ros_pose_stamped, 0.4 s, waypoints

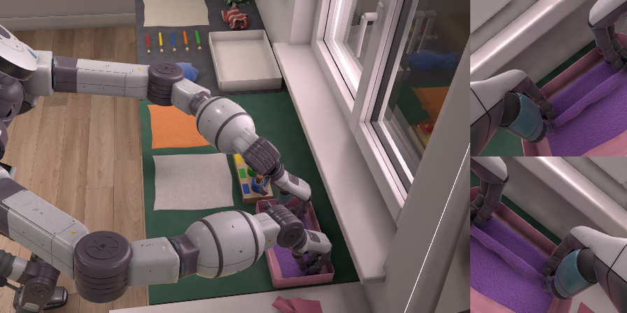R 978 -306 30, -5 -2 -100, 98 21 -6, 0, tips 22 51 152, 29 70 154, 6 69 153. L 957 -119 30, -5 0 -100, -100 0 5, 0, tips 22 -50 152, 30 -70 154, 6 -67 154. Base. Camera 675 -1174 1287, 7 72 -69, 100 -6 4
right_pose: {position: {x: 0.9776, y: -0.3057, z: 0.0301}, orientation: {x: -0.627, y: -0.779, z: 0.023, w: 0.016}}
right_gripper: {position: 0.0000}
right_thumb: {thumb_x: 0.0216, thumb_y: 0.0508, thumb_z: 0.1521}
right_index: {index_x: 0.0294, index_y: 0.0700, index_z: 0.1543}
right_middle: {middle_x: 0.0064, middle_y: 0.0691, middle_z: 0.1530}
left_pose: {position: {x: 0.9569, y: -0.1192, z: 0.0305}, orientation: {x: 0.707, y: -0.707, z: -0.016, w: 0.017}}
left_gripper: {position: 0.0000}
left_thumb: {thumb_x: 0.0224, thumb_y: -0.0502, thumb_z: 0.1524}
left_index: {index_x: 0.0305, index_y: -0.0695, index_z: 0.1544}
left_middle: {middle_x: 0.0062, middle_y: -0.0667, middle_z: 0.1541}
base: {forward: 0.0000, left: 0.0000, turn_left: 0.000}

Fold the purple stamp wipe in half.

right_pose: {position: {x: 0.9600, y: -0.3078, z: 0.0297}, orientation: {x: -0.627, y: -0.779, z: 0.018, w: 0.011}}
right_thumb: {thumb_x: 0.0231, thumb_y: 0.0587, thumb_z: 0.1496}
right_index: {index_x: 0.0292, index_y: 0.0629, index_z: 0.1514}
right_middle: {middle_x: 0.0055, middle_y: 0.0684, middle_z: 0.1530}
left_pose: {position: {x: 0.9391, y: -0.1202, z: 0.0286}, orientation: {x: 0.706, y: -0.707, z: -0.011, w: 0.016}}
left_gripper: {position: 0.0001}
left_thumb: {thumb_x: 0.0225, thumb_y: -0.0591, thumb_z: 0.1493}
left_index: {index_x: 0.0300, index_y: -0.0629, index_z: 0.1522}
left_middle: {middle_x: 0.0064, middle_y: -0.0649, middle_z: 0.1531}
